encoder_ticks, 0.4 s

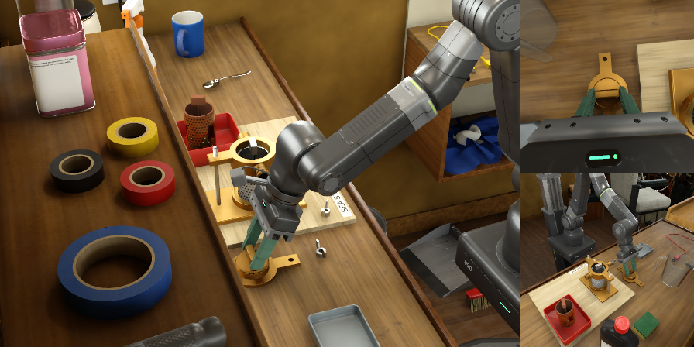R joints 0 33 87 -4 35 8, 633 -77 942, 41 -4 -91, -10 -99 0, 44. Torso joints 396. Base. Camera 1020 999 1959, -28 -75 -59, -93 37 -3
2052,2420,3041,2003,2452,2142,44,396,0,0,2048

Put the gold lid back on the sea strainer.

2063,2369,2998,2017,2545,2118,34,396,0,0,2048
